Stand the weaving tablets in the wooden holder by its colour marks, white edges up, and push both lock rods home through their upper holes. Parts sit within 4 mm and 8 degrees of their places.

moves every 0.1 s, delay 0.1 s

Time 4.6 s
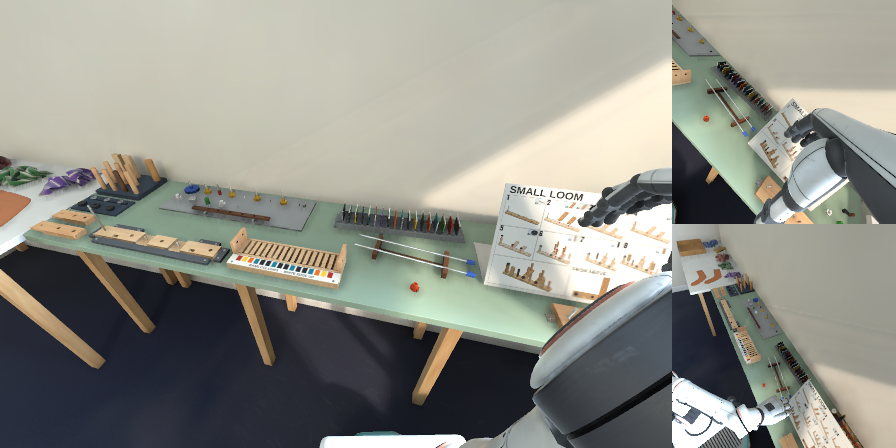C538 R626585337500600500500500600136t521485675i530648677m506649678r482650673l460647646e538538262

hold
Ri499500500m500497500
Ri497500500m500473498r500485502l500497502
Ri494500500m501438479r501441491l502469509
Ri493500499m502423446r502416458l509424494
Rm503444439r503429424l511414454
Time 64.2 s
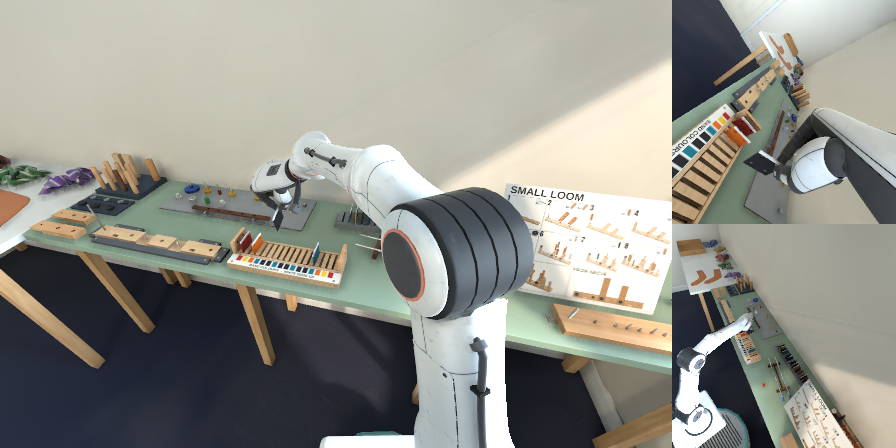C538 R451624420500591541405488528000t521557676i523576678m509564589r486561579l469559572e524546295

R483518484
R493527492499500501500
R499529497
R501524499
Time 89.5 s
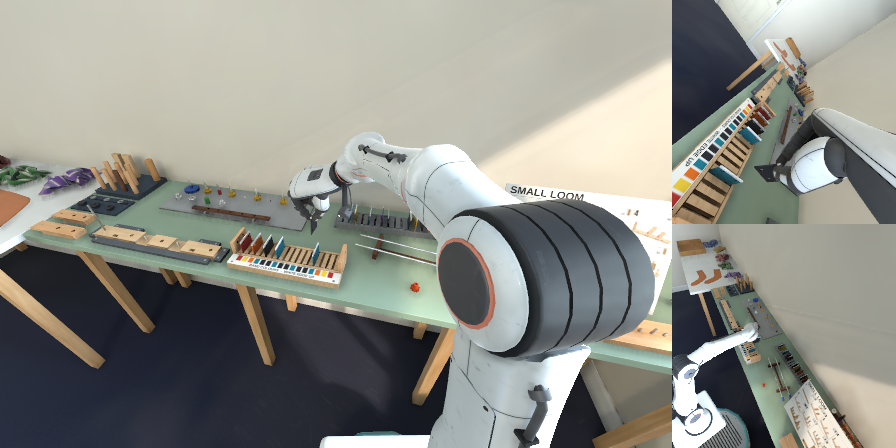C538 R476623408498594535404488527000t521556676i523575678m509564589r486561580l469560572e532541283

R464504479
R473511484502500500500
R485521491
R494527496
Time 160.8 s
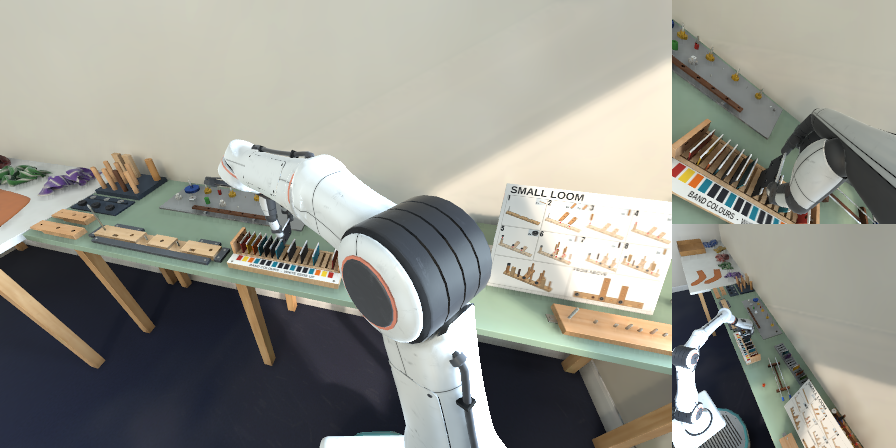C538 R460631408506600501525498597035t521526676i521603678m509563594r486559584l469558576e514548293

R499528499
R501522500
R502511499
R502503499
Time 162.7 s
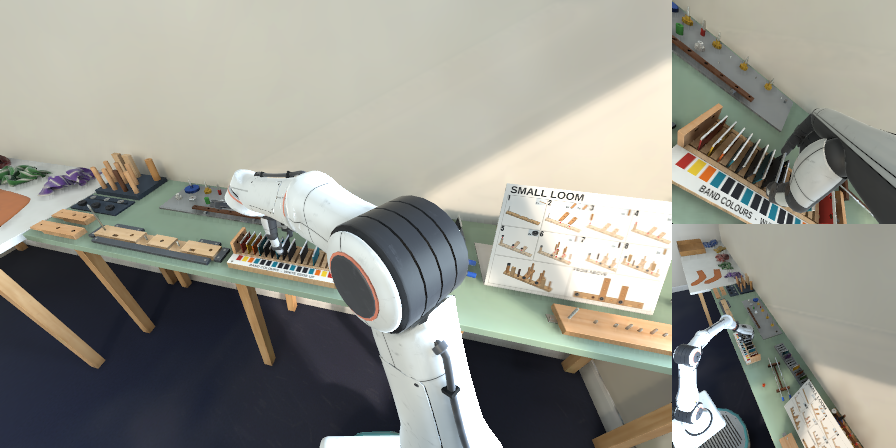C538 R459646409504600500525499597035t521526677i521603678m509563594r486559584l469558576e512549296

R500505499
hold
hold
hold
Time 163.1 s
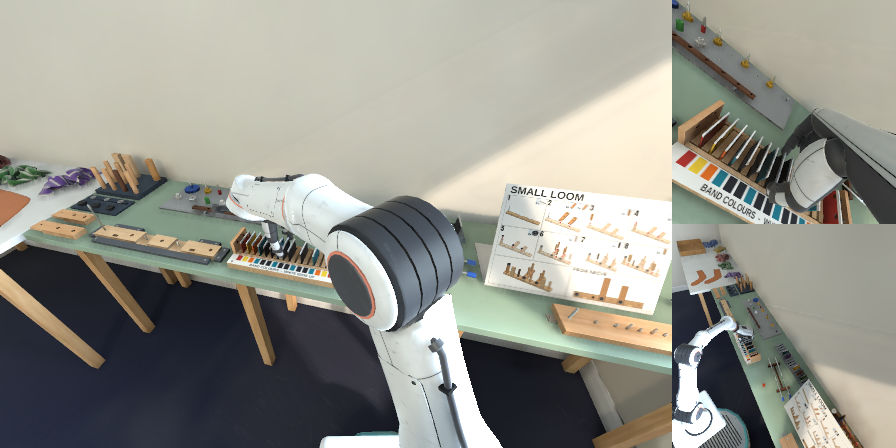C538 R459648409504600500525499597035t521526677i521603678m509563594r486559584l469558576e512550296

Rt500503500i500497500
R501498499t500501500i500500501
Rt500499500i500501500
Rt500498500i500501500
Rt500497500i500502499
Rt500497500i500503500
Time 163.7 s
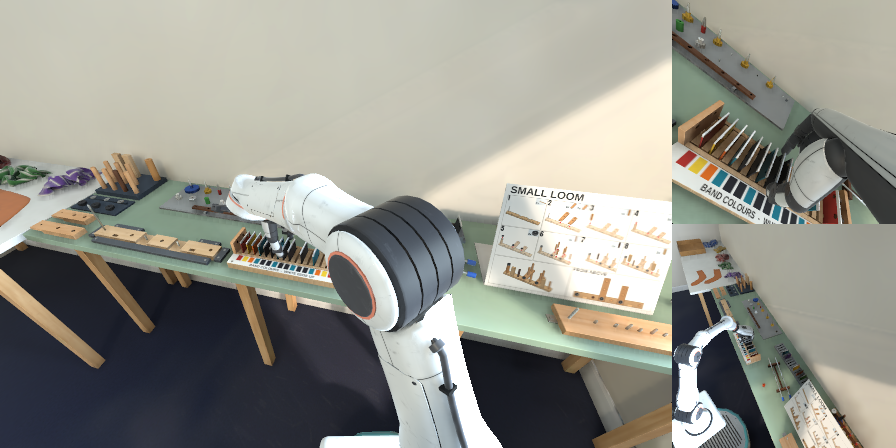C538 R459647408504600500525499597038t521524677i521605678m509563594r486559584l469558576e512550296

Rt500493500i500509500m500499504r500499503l500499502
Rt500493500i500510500m500499507r500501504l500498505
Rm500500508r500501505l501498506
Rm500500506r500501504l501499505
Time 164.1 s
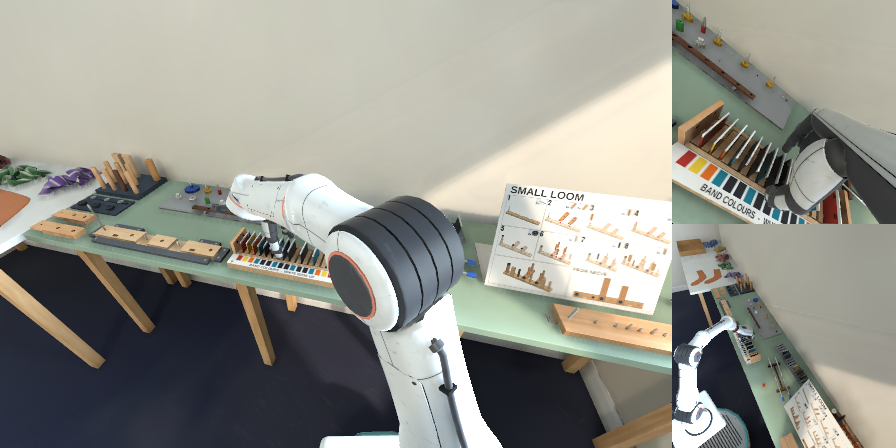C538 R459647408504600500525499597049t521518677i521615678m509562600r486559587l469556580e512550296

Rm500500504
Rt501500500r500499502l500500502
Rr500499502
R501498499
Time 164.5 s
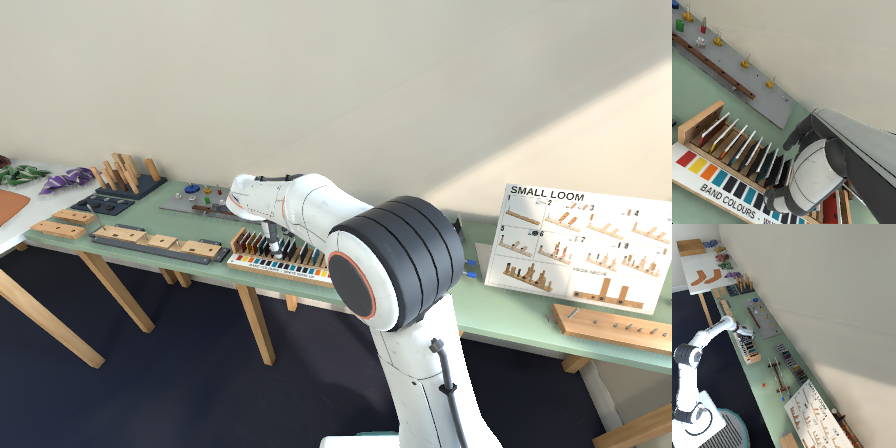C538 R459647408504600500525499597051t521516677i521616678m509562605r486559591l469555584e512550296

Rr500499502
R501497499
R501492499r500499501
R501483499r500499501
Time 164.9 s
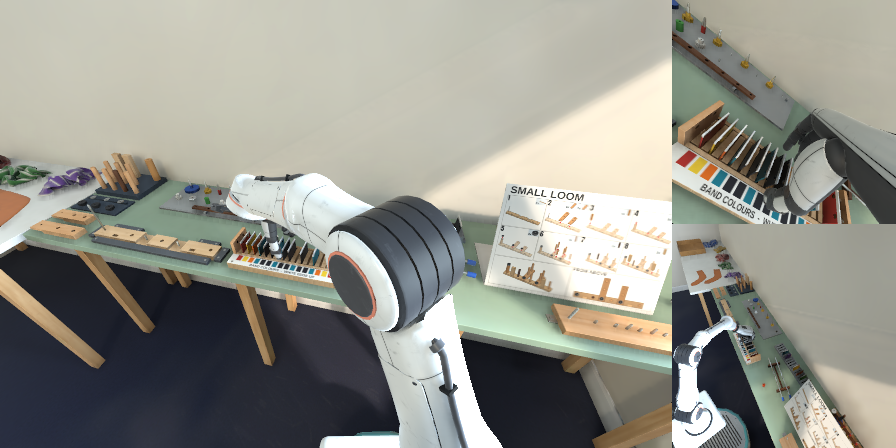C538 R459647408504600500525499597051t522516677i521616678m509562605r486558593l469555584e512549295

R503476500
R505473502
R512477507
R523486513500500501500
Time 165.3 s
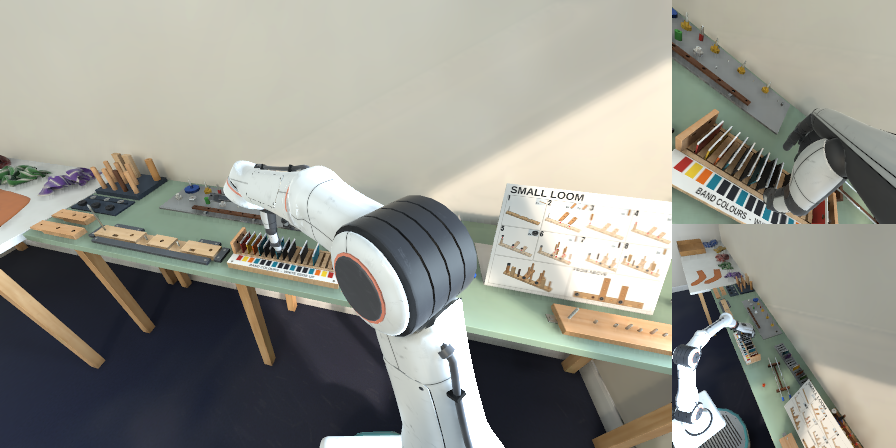C538 R460637410504600500525499597051t522516677i521616678m509562605r486557594l469555584e514548294

R533494519
R540498523501499501500
R543499525
R544499526501499501500
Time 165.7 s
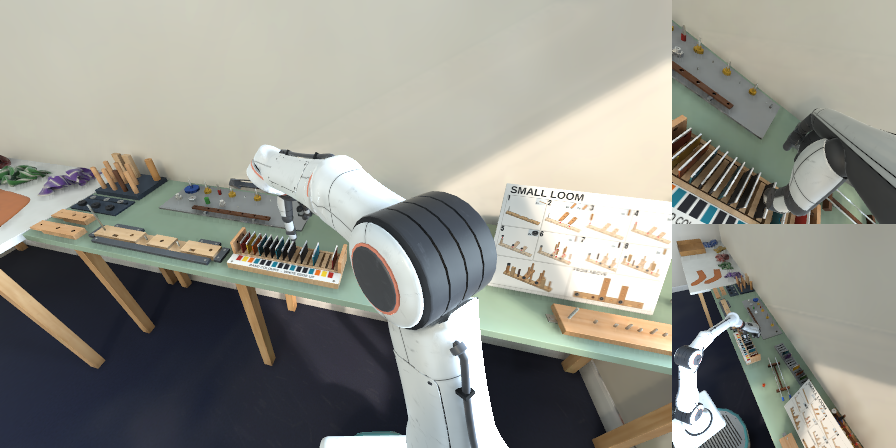C538 R475635418503600500524499597051t522516677i521616678m509562605r486557594l469555584e519547296

R544498526
R544498526
R543499525501499501500
R544500526
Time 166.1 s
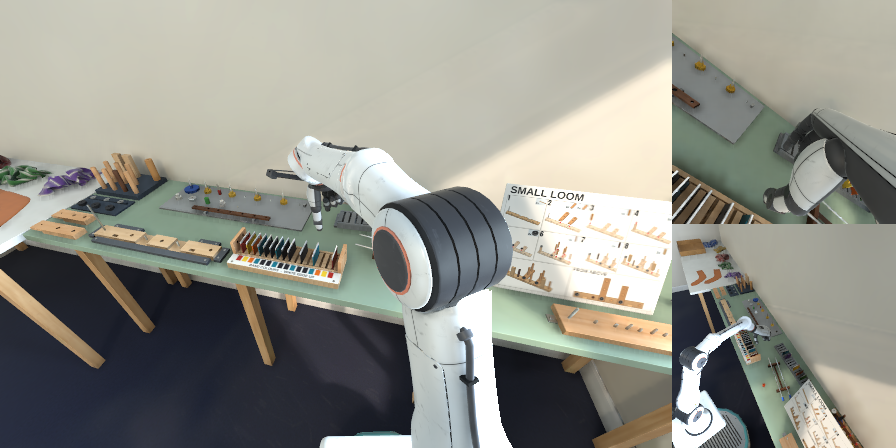C538 R494635430502600500523499597051t522516677i521616678m509562605r486557594l469555584e524549301

R543498526
R543498526501499500500
R543498525501499501500
R544499525
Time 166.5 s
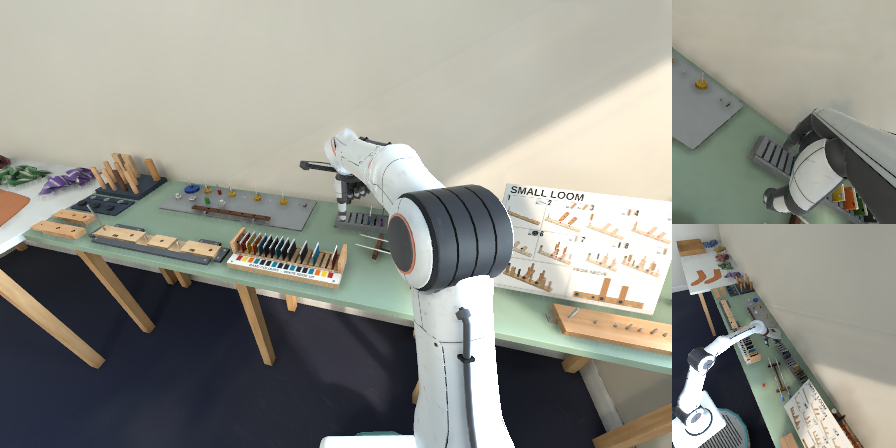C538 R512634442501600500521499598051t522516677i521616678m509562605r486557594l469555584e530552308

R539502523502500501500
R533507520502499500500
R523512514
R512516506501500500500
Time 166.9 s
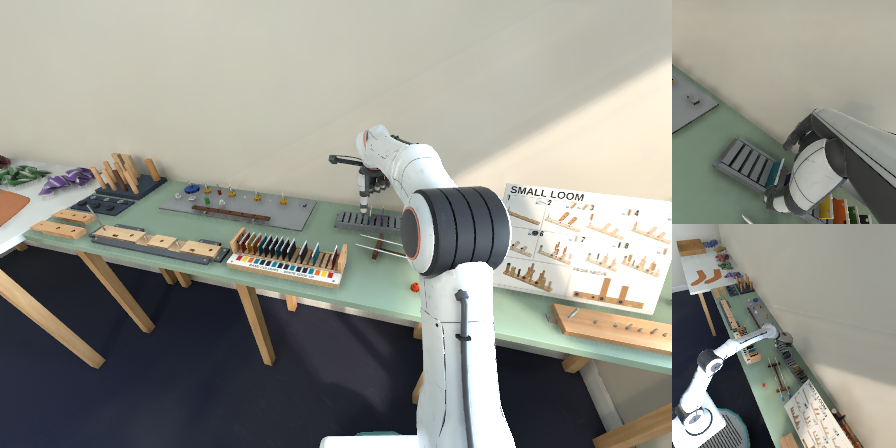C538 R528637452500600501520499598051t522516677i521616678m509562605r486557594l469555584e534557315

R504513501
R501507500
hold
hold
